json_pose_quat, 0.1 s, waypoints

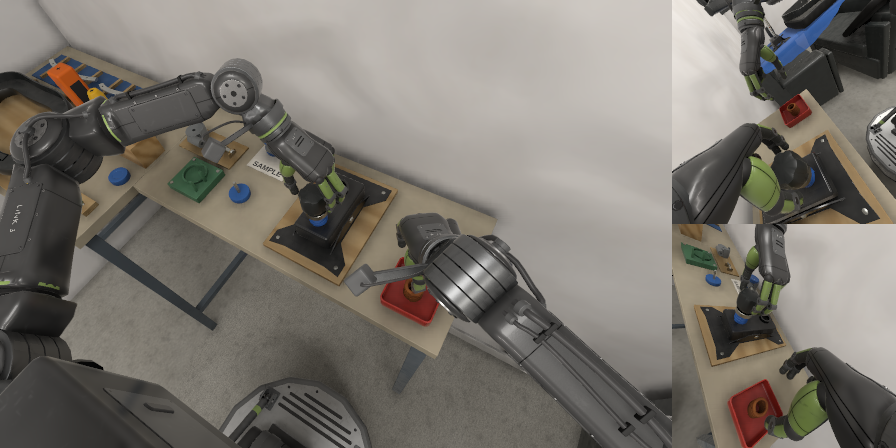R 439 -117 149, 1 0 -100, 82 57 1, 62, tips 15 8 124, 24 85 126, 7 85 125, -10 40 66, -21 39 59. L 481 95 141, -1 1 -100, -6 100 1, 62, tips 15 -8 125, 24 -85 126, 6 -86 126, -10 -41 62, -21 -40 56. Base. Camera 200 -170 664, 41 32 -85, 50 -86 -8
{"right": {"position": [0.439, -0.117, 0.149], "rotation": [0.004, 0.465, 0.885, 0.004], "gripper": 0.062, "thumb": [0.015, 0.008, 0.124], "index": [0.024, 0.085, 0.126], "middle": [0.007, 0.085, 0.125], "ring": [-0.010, 0.040, 0.066], "little": [-0.021, 0.039, 0.059]}, "left": {"position": [0.481, 0.095, 0.141], "rotation": [0.003, 0.030, -1.000, -0.003], "gripper": 0.062, "thumb": [0.015, -0.008, 0.125], "index": [0.024, -0.085, 0.126], "middle": [0.006, -0.086, 0.126], "ring": [-0.010, -0.041, 0.062], "little": [-0.021, -0.040, 0.056]}, "base": [0.000, 0.000, 0.000]}

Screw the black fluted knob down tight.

{"right": {"position": [0.440, -0.118, 0.149], "gripper": 0.063, "thumb": [0.015, 0.007, 0.124], "index": [0.024, 0.086, 0.126], "middle": [0.006, 0.086, 0.125], "little": [-0.021, 0.039, 0.060]}, "left": {"position": [0.480, 0.095, 0.141], "rotation": [0.002, 0.308, -0.951, -0.002], "gripper": 0.063, "thumb": [0.015, -0.009, 0.125], "middle": [0.006, -0.085, 0.125], "ring": [-0.010, -0.041, 0.064], "little": [-0.021, -0.040, 0.058]}, "base": [0.000, 0.000, -0.001]}
